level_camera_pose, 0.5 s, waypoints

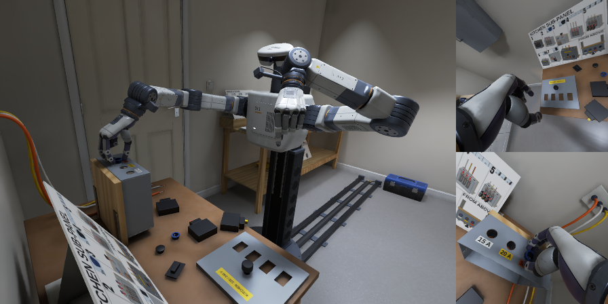R -341 267 687, 0 100 0, -72 0 -69, 23, tips 15 27 125, 24 64 126, 6 65 125, -10 41 59, -22 41 53. L 149 158 606, 0 100 0, 28 0 96, 26, tips 15 -19 125, 15 -75 125, 6 -43 74, -10 -40 66, -22 -39 59. Base. Camera 497, 1 32 95, 100 -4 0
R415567422500600500428500431023t500500500i500500500m500500500r500500500l500500500 L537539402500600500528500596026t500500500i500500500m500500500r500500500l500500500 B500500500

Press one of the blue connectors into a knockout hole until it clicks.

R415567422500600500428500431037t500494500i500510499m500506500r500500503l500500503
